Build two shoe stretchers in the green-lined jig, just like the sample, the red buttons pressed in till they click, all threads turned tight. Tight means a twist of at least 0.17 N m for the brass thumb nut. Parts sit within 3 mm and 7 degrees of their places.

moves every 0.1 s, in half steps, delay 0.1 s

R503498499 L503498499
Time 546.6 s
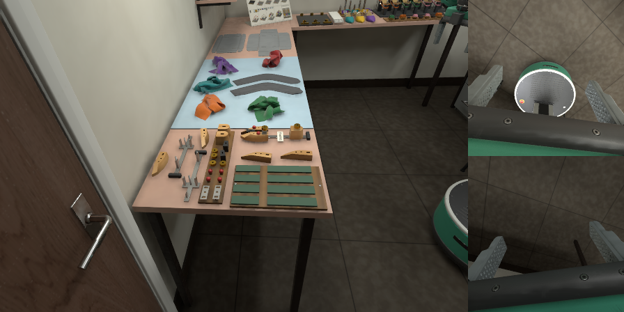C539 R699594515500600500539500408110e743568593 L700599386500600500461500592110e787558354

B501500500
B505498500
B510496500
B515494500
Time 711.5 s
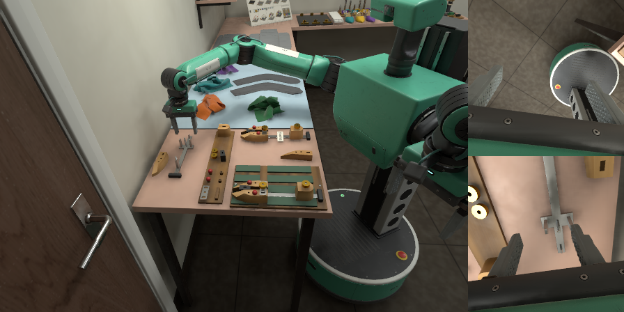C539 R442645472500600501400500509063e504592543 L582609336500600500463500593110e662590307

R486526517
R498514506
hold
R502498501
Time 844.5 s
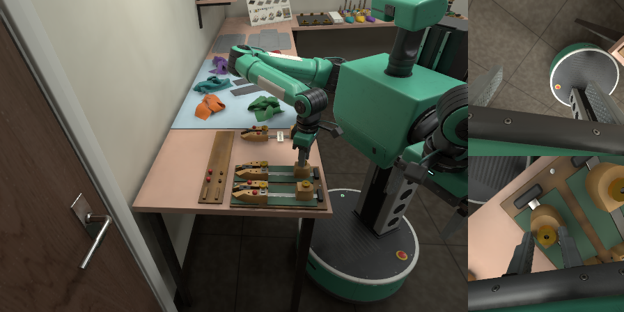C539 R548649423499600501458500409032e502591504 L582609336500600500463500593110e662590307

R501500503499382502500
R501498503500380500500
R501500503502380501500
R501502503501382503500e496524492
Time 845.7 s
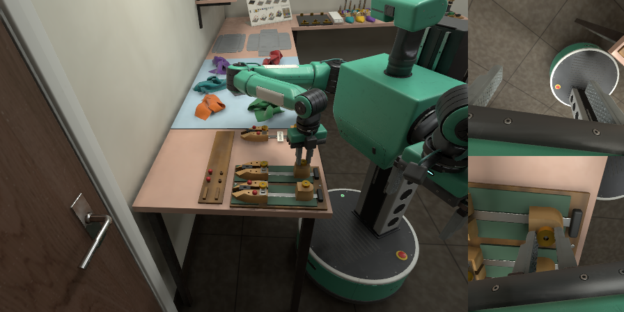C539 R548649423499600500599501516022e499605502 L581609336500600500463500593110e662590307

R501500503500532500500
R501500503500564500500
R501502503500590500500e501484504
R501502503500608500500
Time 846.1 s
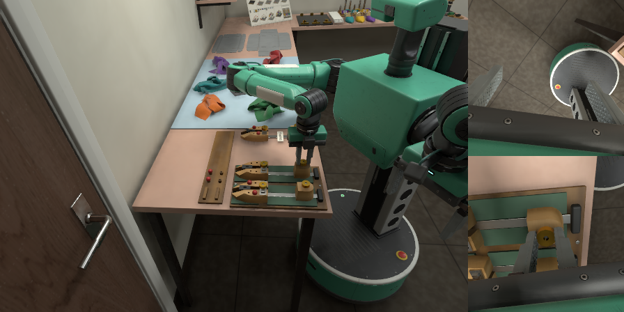C539 R548649423499600500600501492022e499604502 L582609336500600500463500593110e662590307

R501502503498618499500e503478505
R501502503498620499500
R501502503498620499500e505474504
R501502503499620497500
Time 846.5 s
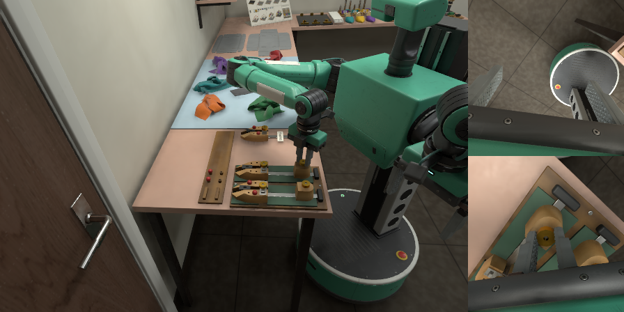C539 R548649423498600501560501420022e500599503 L582609336500600500463500593110e662590307

R501502503499620497500
R501502503498620499500e505474504
R501502503500620500500
R501502503500620500500
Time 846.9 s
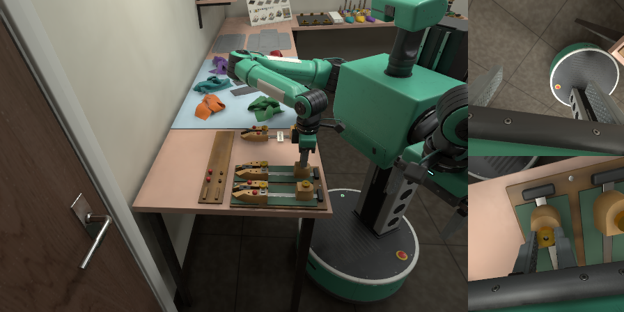C539 R548649422499600501474500403022e501593504 L582609336500600500463500593110e662590307

R501502503498620499500e510470503
R501502503498618499500
R501502503500618500500
R501502503500618500500e513464500
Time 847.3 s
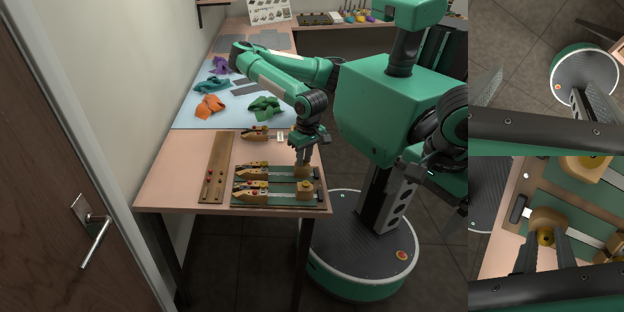C539 R547649422499600500408499460022e503586504 L582609336500600500463500593110e662590307

R501502503500620500500
R501502503500620500500
R503502503498620499500
R503502503498618499500e517462499
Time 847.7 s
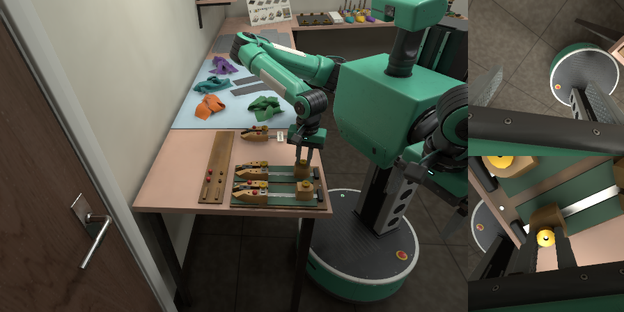C539 R547649422499600501412498547022e506578505 L582609336500600500463500593110e662590307

R503502503501618498500
R503502503501620498500
R503502503500620500500e526456498
R503502503500616500500
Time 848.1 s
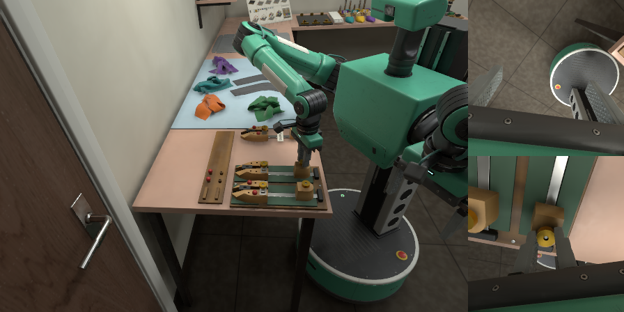C539 R547649423499600501482499598022e510570505 L582609336500600500463500593110e662590307

R503502503500600500500
R504502501500578500500
R504502501500544500500
hold
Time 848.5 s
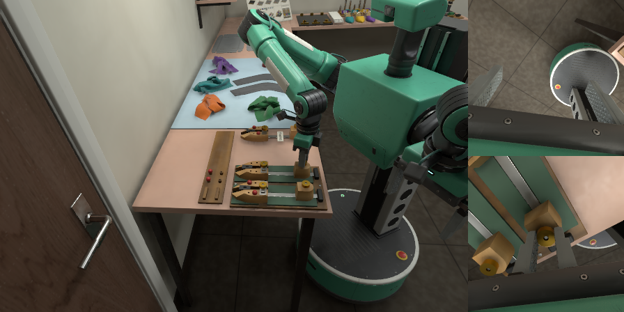C539 R547649423499600501553500585022e515561504 L582609336500600500463500593110e662590307

hold
R504502501500500500510
hold
hold
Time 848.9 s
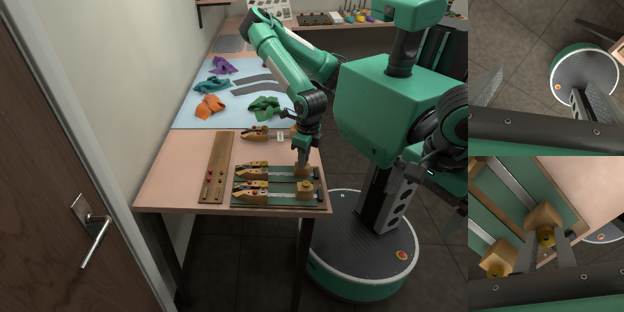C539 R547649423499600501559500581030e516561504 L582609336500600500463500593110e662590307

hold
R499498504498494499500
R499494504498470499500
R501490503500442500500
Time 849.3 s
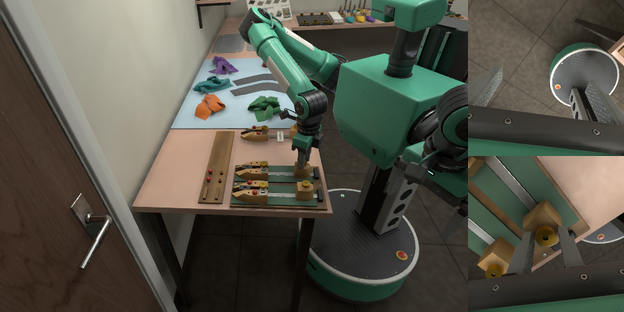C539 R547650423499600501558500582032e516561504 L582609336500600500463500593110e662590307

R501492503500416500500
R501496503500398500500
R499498502499390502500e477538499
R501498503499390502500
